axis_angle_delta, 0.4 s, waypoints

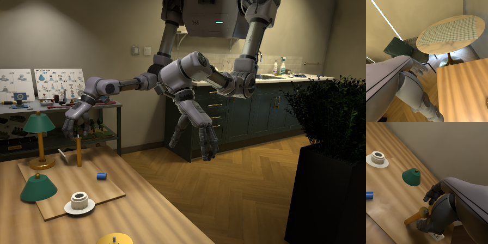R 531 -297 912, 0 1 -100, 100 -1 0, 46, tips 15 16 124, 23 77 126, 5 78 125, -11 40 66, -27 38 59. L 534 282 1017, 19 -4 -98, 8 -100 5, 96, tips 15 12 123, 26 -105 124, 5 -106 125, -16 -106 122, -40 -102 103. Base. Camera 1124 721 1303, -75 -60 -27, -63 77 5

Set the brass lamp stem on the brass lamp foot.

right position: 0.1 0.0 -2.3; rotation: -0.37 -0.93 -0.05 0.1; gripper: 4.6; thumb: 0.0 0.0 0.0; index: 0.0 0.0 0.0; middle: 0.0 0.0 0.0; ring: 0.0 0.0 0.0; little: 0.0 0.0 0.0
left position: 0.0 0.0 0.0
